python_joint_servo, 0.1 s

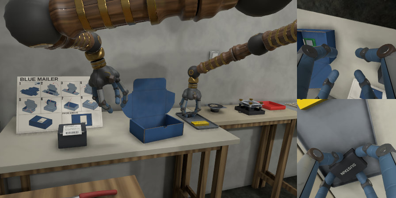R joints 25 80 -120 45 104 -62 6, 862 -311 22, 0 0 -100, 98 22 0, 52, tips 0 -24 178, 41 0 178, 0 47 178, -52 0 179. L joints 62 79 -95 98 95 -75 -12, 682 304 192, -1 -34 -94, -70 67 -24, 61, tips 0 41 179, 41 0 179, 0 -40 179, -41 0 179. Torso joints 458. Base. Camera -192 643 457, 84 -49 -24, -50 -87 5
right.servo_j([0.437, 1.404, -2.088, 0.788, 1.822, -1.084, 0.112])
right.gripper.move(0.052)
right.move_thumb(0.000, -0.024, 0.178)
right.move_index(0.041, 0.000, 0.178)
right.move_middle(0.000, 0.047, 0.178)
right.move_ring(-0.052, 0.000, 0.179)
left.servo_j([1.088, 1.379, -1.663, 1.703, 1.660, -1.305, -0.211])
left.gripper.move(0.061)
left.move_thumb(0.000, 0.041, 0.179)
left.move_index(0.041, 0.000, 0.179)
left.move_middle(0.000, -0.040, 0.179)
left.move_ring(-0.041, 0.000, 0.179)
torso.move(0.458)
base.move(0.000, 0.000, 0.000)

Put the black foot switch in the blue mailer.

right.servo_j([0.452, 1.424, -2.082, 0.823, 1.816, -1.093, 0.129])
right.gripper.move(0.036)
right.move_thumb(0.000, -0.020, 0.176)
right.move_index(0.034, 0.000, 0.176)
right.move_middle(0.000, 0.039, 0.176)
right.move_ring(-0.045, 0.000, 0.177)
left.servo_j([1.088, 1.379, -1.663, 1.704, 1.660, -1.305, -0.211])
